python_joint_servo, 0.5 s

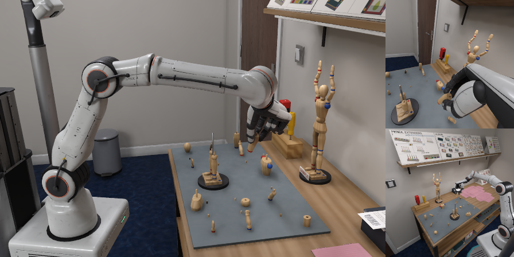R joints -1 21 77 22 88 -82, 639 203 247, -24 29 -93, 60 80 10, 14, tips 22 47 176, 34 83 177, 9 83 178, -14 61 79, -31 59 72. Torso joints 383. Camera 626 -925 697, -16 92 -35, 99 16 -3
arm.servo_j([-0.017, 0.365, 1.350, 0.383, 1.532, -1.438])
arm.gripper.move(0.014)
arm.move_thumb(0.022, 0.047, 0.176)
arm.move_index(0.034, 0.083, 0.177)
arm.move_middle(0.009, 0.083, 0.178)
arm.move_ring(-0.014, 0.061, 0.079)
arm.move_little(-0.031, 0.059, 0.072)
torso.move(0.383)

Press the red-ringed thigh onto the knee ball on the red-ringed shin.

arm.servo_j([-0.191, 0.130, 1.604, 0.448, 1.340, -1.250])
arm.gripper.move(0.000)
arm.move_thumb(0.023, 0.065, 0.171)
arm.move_index(0.032, 0.075, 0.175)
arm.move_middle(0.008, 0.072, 0.173)
arm.move_ring(-0.015, 0.060, 0.079)
arm.move_little(-0.030, 0.059, 0.072)
